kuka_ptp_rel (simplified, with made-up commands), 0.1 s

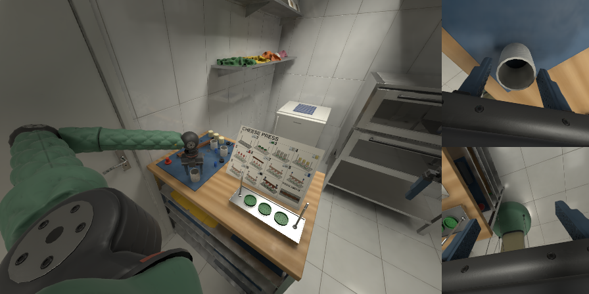R joints 92 53 -81 118 -84 98 -114, 669 -213 1200, 0 0 -100, 0 -100 0, 110. L joints 104 99 -120 128 -102 78 77, 468 569 962, 0 0 -100, 72 -69 0, 66. Torso joints 765. Base. Head 42 34. Camera 125 62 1542, 61 55 -57, 67 -74 0

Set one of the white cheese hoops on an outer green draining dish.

L: GRIP(47.0)
